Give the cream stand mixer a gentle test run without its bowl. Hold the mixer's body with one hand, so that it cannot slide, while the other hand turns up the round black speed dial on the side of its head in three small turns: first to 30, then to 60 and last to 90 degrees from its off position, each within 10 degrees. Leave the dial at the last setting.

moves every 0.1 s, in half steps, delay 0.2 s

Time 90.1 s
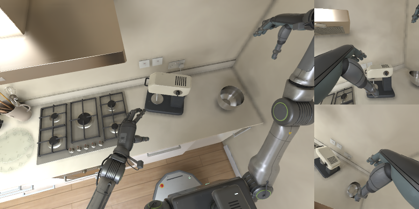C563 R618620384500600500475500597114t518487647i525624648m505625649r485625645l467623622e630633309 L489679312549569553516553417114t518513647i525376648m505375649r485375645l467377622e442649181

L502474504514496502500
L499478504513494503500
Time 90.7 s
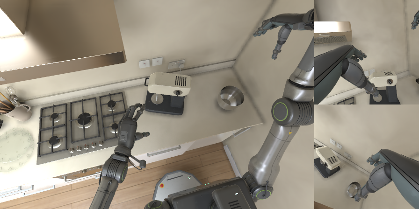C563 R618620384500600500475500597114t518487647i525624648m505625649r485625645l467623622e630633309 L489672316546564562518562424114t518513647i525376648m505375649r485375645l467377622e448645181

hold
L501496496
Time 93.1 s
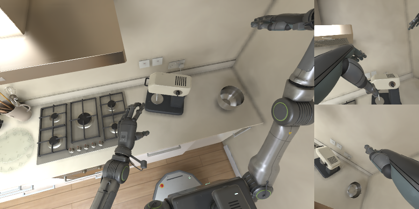C563 R618620384500600500475500597034t570621590i531665622m505682622r479671617l453643606e630633309 L489670316544562565519565426114t518513647i525376648m505375649r485375645l467377622e448645180

R478534542504482508500t499501499l499503496e505550566 L469504497512518510500t500491501i500509501m500510500r500509500l500507504
R466548560504474511500l499503496e509570580 L457510501515522513500t500490500i500510500m500510500r500510500l500506503
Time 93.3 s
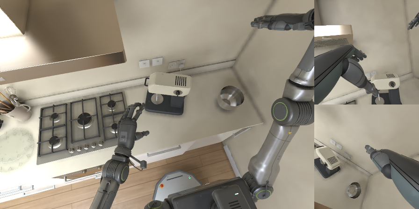C563 R618620384500600500474500597033t567623590i531665622m505682621r479673616l453644604e630633310 L488670316544562565517565426114t518511647i525378649m505377649r485377645l467378623e448645180

R462564567507468511500e513586594 L453516503517522514500t500490500i500510500m500510500r500510500l501507503
R465572567508466512500 L455518504520520514500t500490500i500510500m500510500r500511500l500507503
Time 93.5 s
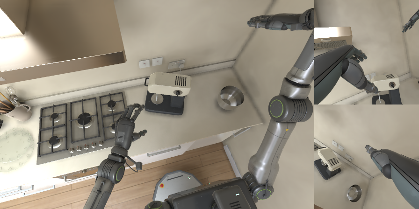C563 R616623388497600502469498595034t566623589i532667620m505683621r479673616l453644604e630637315 L486670315546561565511569428102t518505648i525385650m505384649r485383645l467383626e440650181

R471582559509464510500 L459522502520520514500t500489500i500510500m500511500r500511500l500506502
R479590550509464510500 L462526505521518515500t500497500i500499500m500501500r500505500l500504501
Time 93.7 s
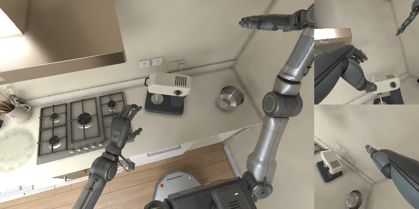C563 R612629395494600503459495591034t566623589i532667620m505683621r479673616l453645604e631643323 L481672317548559565503573431089t518498648i525391650m505390649r485390645l468389628e430659184

R485598540512464507500 L464532506523518514500t500485500i500505500m500504500r500504500l500505501
R487606531512464505500 L466538513524516515500t499500500i500501500l500502500
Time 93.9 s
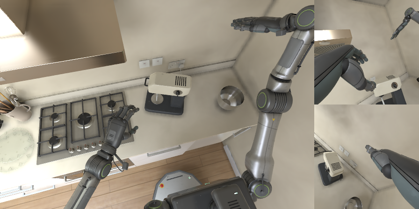C563 R609636401491599505450491586034t566623589i532667620m505683621r479673616l453645604e633653331 L478673317549557566496577436076t518492648i525397650m505397649r485397645l467393630e421669187

R491612521512466502500 L466544519525514513500t500499499i500502499m500504500l500502500
R494614511510468501500 L468548523525512513500t500502500m500501500
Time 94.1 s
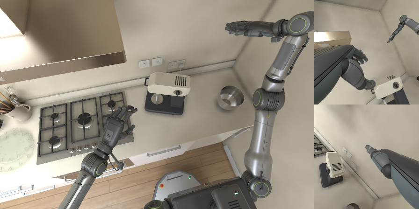C563 R607644404489599508441487580034t566623589i532667620m505683621r479673616l453645604e636664339 L474676319550555567489581442070t518486648i525398650m505397649r485398645l467396630e412680191

R498614499510470498500 L473552527525512513500t501485499i500506500m500503500
R501612490508472496500 L479556529525510513500t500501500i500502500m500501500
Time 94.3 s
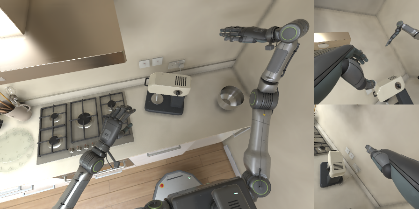C563 R606654406488599511433484573034t566623589i532667620m505683621r479673616l453645604e640676346 L471680321551552569484584449072t518488648i525398649m505399649r485399645l467397630e405692196

R501612483509474495500 L483560533528510513500t500504500i500501500
R501612480508476494500 L489564538528508513500
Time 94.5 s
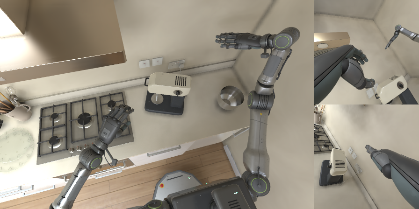C563 R605664407488598513427482566034t566623589i532667620m505683621r479673616l453645604e644687350 L469684324551548571479587456062t518481648i525401649m505401649r485399645l467397630e400705202

R502612476508478494500 L495566543527506512500
R502612473506480492500 L502568548527504512500
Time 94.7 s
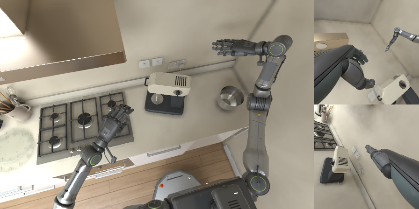C563 R605674406489598515422482560034t566623589i532667620m505683621r479673616l453645604e648698353 L467690328552544573474590464068t518487648i525401649m505401649r485399645l467397630e398719209

R503612469506482492500 L507568550526502509500
R503610466505482491500 L513568553526500509500
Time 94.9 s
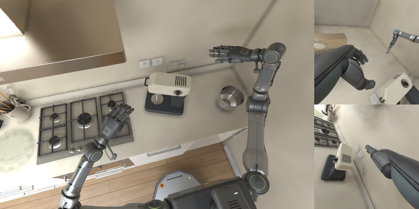C563 R605684404490598517418482554034t566623589i532667620m505683621r479673616l453645604e653708354 L467695332552540576470591472070t518488648i525400649m505401649r485399645l467397630e397733216

R501608464504482493500 L521566554524500509500
R499606463504484493500 L526564556522498508500
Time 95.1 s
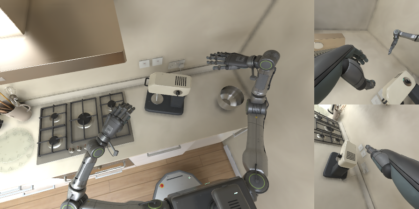C563 R605694401492598519415484549034t566623589i532667620m505683621r479673616l453645604e656717354 L467701337551535579468592480070t518488648i525400649m505401649r485399645l467397630e399746224

R498606462505486494500 L531562557519498508500
R496606461505486494500 L536560556519496508500
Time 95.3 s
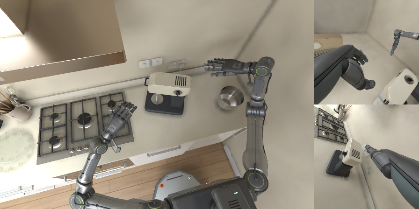C563 R604703398494598520412485544034t566623589i532667620m505683621r479673616l453645604e660725354 L469707342550530581465593487070t518488648i525400649m505401649r485399645l467397630e402759232

R496606461504486495500 L540558555518496507500
R495606459504488495500 L545556553516496506500
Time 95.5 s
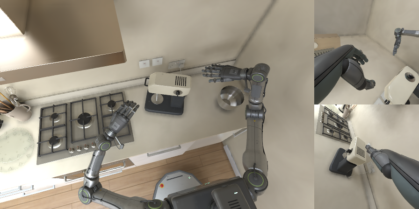C563 R604713395495597522410486540034t566623589i532667620m505683621r479673616l453645604e663733352 L472713348549526583463593492070t518488648i525400649m505401649r485399645l467397630e408770239

R493606458503488497500 L547554552515496504500
R490606458503490497500 L550552552513496506500
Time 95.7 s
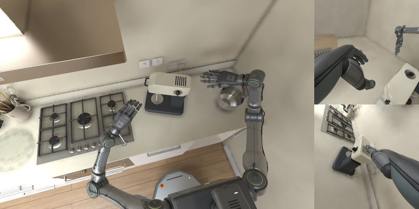C563 R603722392496597523408487536034t566623589i532667620m505683621r479673616l453645604e666741351 L475718353547523585462592497070t518488648i525400649m505401649r485399645l467397630e415780245

R488606459503490500500 L553550552512496505500
R484606460502490501500 L557548550511496506500
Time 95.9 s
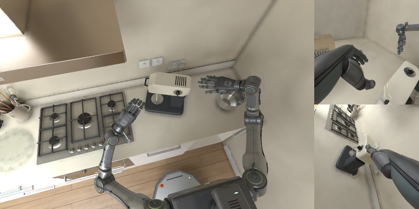C563 R603732389496597524406488533034t566623589i532667620m505683621r479673616l453645604e668749348 L479722358546519587460592501070t518488648i525400649m505401649r485399645l467397630e422788251

R482606462502492504500 L558546549509496505500
R480606465501494506500 L561544546509496505500
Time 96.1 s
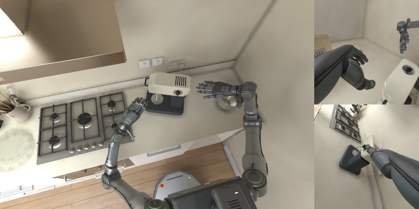C563 R602741386496597525405488530034t566623589i532667620m505683621r479673616l453645604e670757345 L484727363545517588459591503070t518488648i525400649m505401649r485399645l467397630e430795257

R476604467501496508500 L562542544507496504500
R472604469501496511500 L566542542506498505500
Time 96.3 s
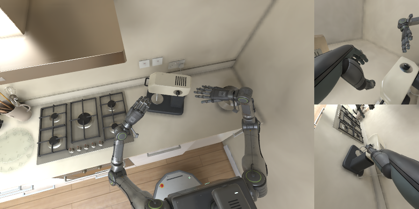C563 R600750383495596526405487528034t566623589i532667620m505683621r479673616l453645604e671766342 L489731367544515589457590506070t518488648i525400649m505401649r485399645l467397630e439801261

R469604472500498513500 L569540542505498504500
R468606476498502514500 L572538539505498504500
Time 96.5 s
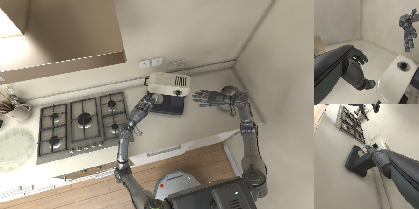C563 R598760380492596526405485527034t566623589i532667620m505683621r479673616l453645604e671774338 L494735371542513590456590507070t518488648i525400649m505401649r485399645l467397630e447805265

R464604481497504516500 L573536537505498504500
R462604484494506516500 L574534533503500505500
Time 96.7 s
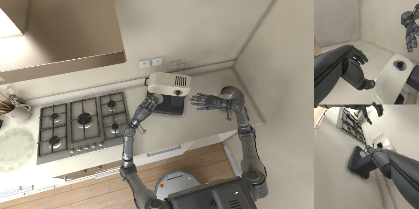C563 R595769378488596526405481526034t566623589i532667620m505683621r479673616l453645604e671784333 L500738375542512590455589508070t518488648i525400649m505401649r485399645l467397630e456809268

R461604488494508516500 L575532531503500505500
R459604490494510516500 L578530528
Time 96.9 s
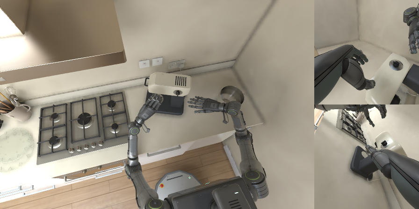C563 R591778376484595525407477528034t566623589i532667620m505683621r479673616l453645604e669793327 L507742379541512590454588510070t518488648i525400649m505401649r485399645l467397630e465812271

R460606492493510515500 L579528527502500504500
R460604492493512515500 L579528524501502506500
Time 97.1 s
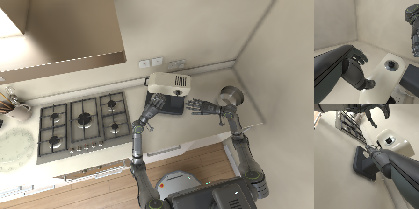C563 R588787376480595524409473531034t566623589i532667620m505683621r479673616l453645604e665802320 L513745382541511591453587510070t518488648i525400649m505401649r485399645l467397630e473813274

R461602494491512514500 L576524521
R462596492490512512500 L570522519502502504500
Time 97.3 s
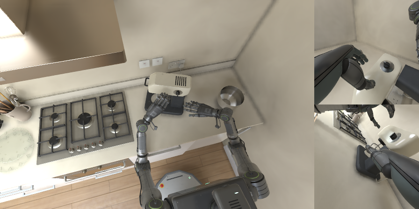C563 R584797375476595522411470534034t566623589i532667620m505683621r479673616l453645604e661810313 L520747385541511591452587511070t518488648i525400649m505401649r485399645l467397630e481815275

R466586490490510509500 L564518514502502504500
R469576490491510508500 L556514510
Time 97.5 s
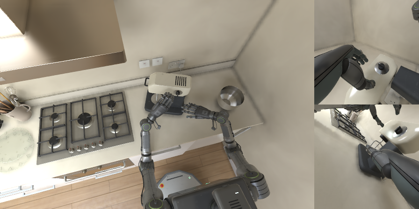C563 R581806375473594520414467539034t566623589i532667620m505683621r479673616l453645604e656816306 L527750387541512590451586511070t518488648i525400649m505401649r485399645l467397630e488815277

R475558490493508505500 L545510506500502503500
R485532493
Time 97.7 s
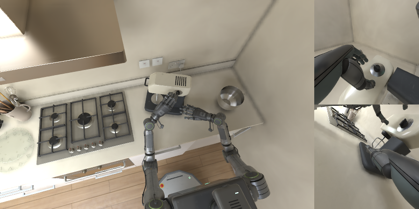C563 R578813374471594518416466543034t566623589i532667620m505683621r479673616l453645604e651821300 L533751388541512590450586512070t518488648i525400649m505401649r485399645l467397630e495816278

hold
hold
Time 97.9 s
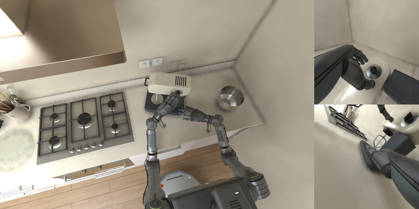C563 R576819373470594516418466545034t566623589i532667620m505683621r479673616l453645604e647824296 L537752389542512590449585512070t518488648i525400649m505401649r485399645l467397630e499816278

hold
hold
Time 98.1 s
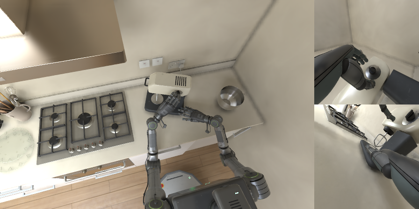C563 R575819373470594516418466546034t566623589i532667620m505683621r479673616l453645604e646825294 L537753389542512590449585512070t518488648i525400649m505401649r485399645l467397630e500816278

hold
R498494496 L498496499
L497496500
hold
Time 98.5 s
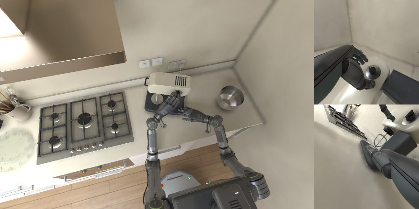C563 R575819373470594516418466546034t566623589i532667620m505683621r479673616l453645604e646825294 L537753389542512590449585512070t518488648i525400649m505401649r485399645l467397630e500816279

hold
hold
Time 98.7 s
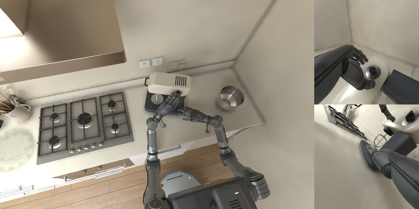C563 R575819373470594517418466546034t566623589i532667620m505683621r479673616l453645604e646825294 L537752390542512590449585512070t518488648i525400649m505401649r485399645l467397630e500816279

R494510495500506500500 L510494498500502500500t500499500i500502500m500501500r500501500l500501500
R489522494500512500500 L520494498502502501500t500495500i500505500m500505500r500505500l500505500
R485532493500516500500 L523494506i500505500
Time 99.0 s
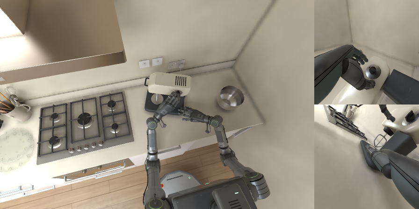C563 R575819373470594517418466546034t566623589i532667620m505683621r479673616l453645604e646825294 L537752390542512590449585512070t518488648i525400649m505401649r485399645l467397630e500815279

R485532493502516501500 L520498517t500496500i500505500m500505500r500505500l500505500
R488528495 L515500523t500496500i500505500m500505500r500505500l500505500
